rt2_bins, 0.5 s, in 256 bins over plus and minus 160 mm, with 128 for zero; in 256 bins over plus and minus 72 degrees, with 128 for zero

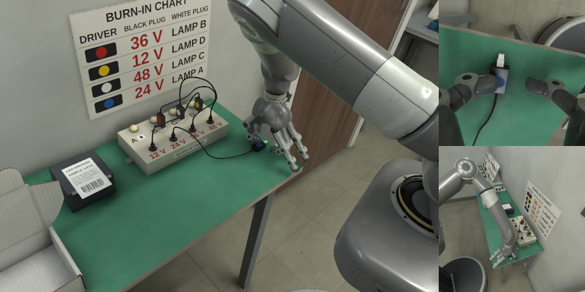R 491 -211 17, -3 1 -100, -100 3 3, 34, tips 0 -30 158, 30 125 157, 0 28 160, -30 124 158. Base. Camera 137 560 754, 42 -61 -67, -78 -62 8

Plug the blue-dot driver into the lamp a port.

0 133 129 128 127 128 122 193 128 129 128 128 128 128 128 128 128 128 128 128 128 128 128
